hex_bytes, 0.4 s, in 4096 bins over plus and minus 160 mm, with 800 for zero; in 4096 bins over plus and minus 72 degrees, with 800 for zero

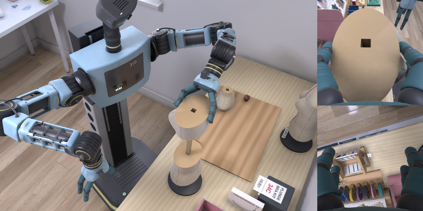R -207 943 504, 0 100 0, 75 0 66, 112, tips 19 -66 131, 19 66 131, -19 66 131, -19 -66 131. L 115 754 667, -45 59 -67, -83 0 55, 102, tips 19 53 132, 19 -65 130, -19 -63 132, -19 72 127. Base. Camera 1996, 0 74 68, 100 0 0

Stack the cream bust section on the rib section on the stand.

8008008008008008000008008008008008008008008008008008008007457FF885800800800385800800800800800800800800800800800800800800800
